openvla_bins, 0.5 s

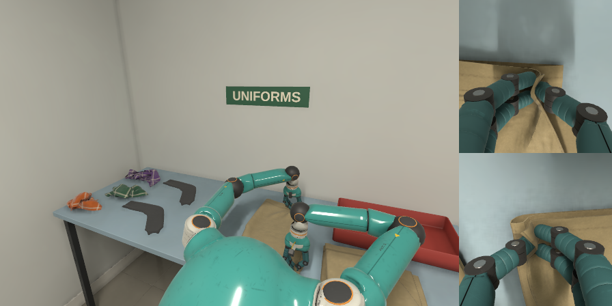R 245 426 949, 0 94 34, -88 -16 44, 0, tips 0 -8 147, 12 7 148, -12 6 148. L 338 282 1351, 16 79 59, 89 15 -43, 0, tips 0 7 147, 12 -7 147, -12 -8 148. Base. Camera 735, -3 -95 -32

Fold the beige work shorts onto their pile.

135 128 123 133 124 137 0 128 128 128 128 128 128 128 128 128 135 129 124 135 123 138 0 128 128 128 128 128 128 128 128 128 128 128 128
